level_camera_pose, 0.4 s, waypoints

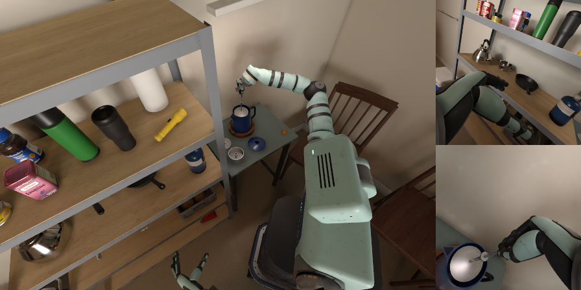R 62 714 881, 2 100 6, -36 -5 93, 0, tips 13 31 105, 18 40 105, 3 44 106. L -156 711 81, 5 39 92, 100 -2 -4, 81, tips 13 10 103, 18 -89 104, 3 -89 105. Base. Camera 1023, -8 80 59, 100 10 0
R516678470502600506464495593000t500500500i500500500m500500500 L461678270505539592600498496081t500500500i500500500m500500500 B500500500

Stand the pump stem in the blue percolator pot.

R516701470502600506464495593000t500505499i500500499m500498498
